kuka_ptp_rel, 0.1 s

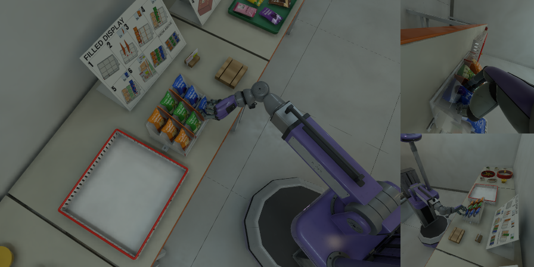R joints 0 87 55 69 -66 -157, 693 179 56, 81 39 -44, -43 90 1, 37, tips 17 22 122, 21 76 124, 4 73 123, -9 31 78, -18 32 70. Torso joints 534. Base. Camera 317 501 1097, 27 -21 -94, -60 -80 1

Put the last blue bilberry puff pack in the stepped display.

PTP_REL {A1 0.20, A2 0.31, A3 -2.7, A4 -0.11, A5 -0.29, A6 0.24}
GRIP(43.1)
SET_thumb({thumb_x 0.0, thumb_y -3.0, thumb_z 1.0})
SET_index({index_x 1.0, index_y 3.0, index_z 0.0})
SET_middle({middle_x 0.0, middle_y 2.0, middle_z 0.0})
